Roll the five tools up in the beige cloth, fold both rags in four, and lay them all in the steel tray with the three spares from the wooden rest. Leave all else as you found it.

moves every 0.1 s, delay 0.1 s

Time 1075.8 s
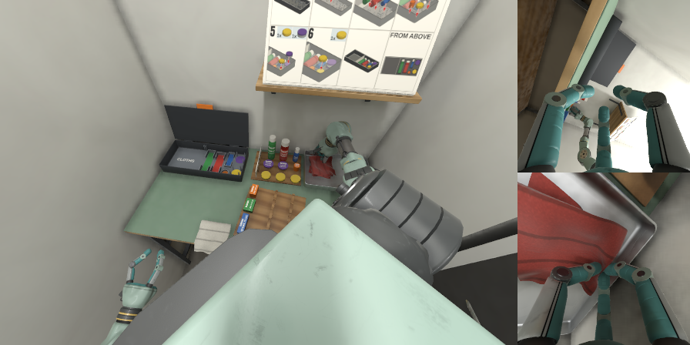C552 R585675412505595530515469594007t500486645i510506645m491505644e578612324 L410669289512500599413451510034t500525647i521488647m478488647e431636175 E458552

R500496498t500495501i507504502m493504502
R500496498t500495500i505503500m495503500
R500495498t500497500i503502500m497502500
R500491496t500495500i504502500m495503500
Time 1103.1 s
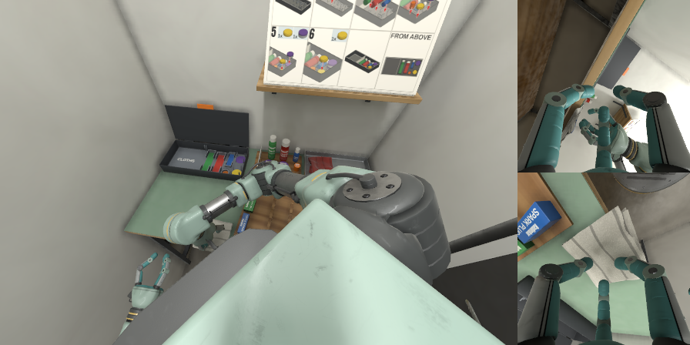C552 R453673310507595529404515475039t500472647i524514647m476514647e509612330 L409681290514500599413451512034t500525647i521488647m478488647e430638184 E458552

R498495488508499498500t500497500i503501500m497501500
R498496489508499498500t500493500i506503500m494503500
R499497489508500498500t500497500i503502500m497501500e477492494
R499499490508500498500t500493500i506504500m494504500e476490495
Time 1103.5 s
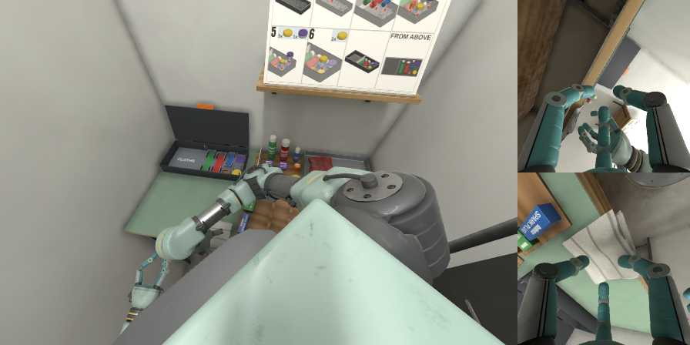C552 R452672307509592538405520476051t500466647i529517647m471517647e503612327 L409681290514500599413451512034t500525647i521488647m478488647e430638184 E458552

R499500491508500498500t500497500i503502500m497502500e475489495
R500502490507500498500t500493500i506503500m494504500e477491493
R500503491507500499500t500497500i503501500m497502500e478492491
R500504491507500499500t500494500i506503500m494503500e479493490
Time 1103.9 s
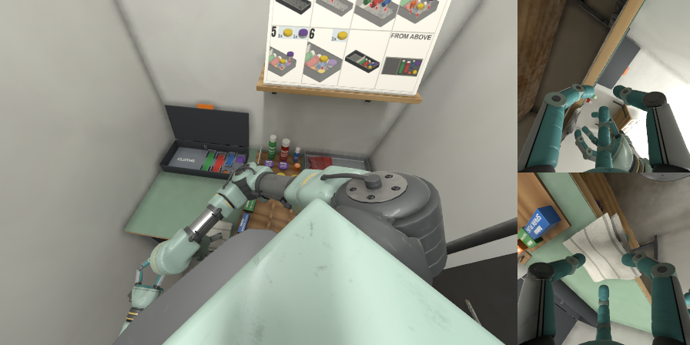C552 R452672303512587547405524478065t500459647i535520647m465520647e493608325 L409681290514500599413451512034t500525647i521488647m478488647e430638184 E458552

R499504493507500499500t500497500i503502500m497501500e481494490
R500505495506500499500t500494500i506504500m494503500e485497490
R501506496505500499500t500497500i503502500m497502500
R501506498504500499500t500494500i506503500m494504500
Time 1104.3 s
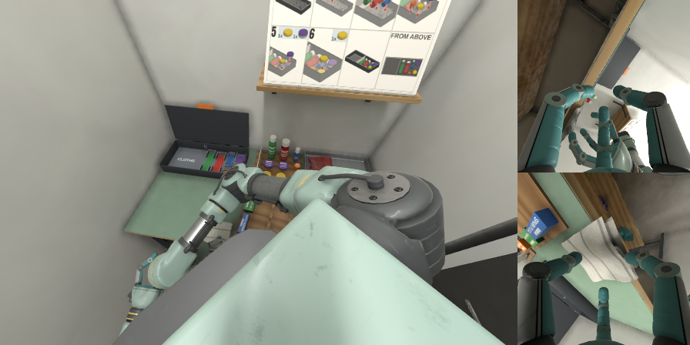C552 R451674302513584553406527480076t500454647i540523647m460523647e488607322 L409681290514500599413452512034t500525647i521488647m478488647e430638184 E458552

R502506499503500499500t500497500i503502500m497502500
R502506500503500499500t500494500i506503500m495503500
R502507501503500499500t500496500i503502500
R502508501t500494500i505503500m495503500
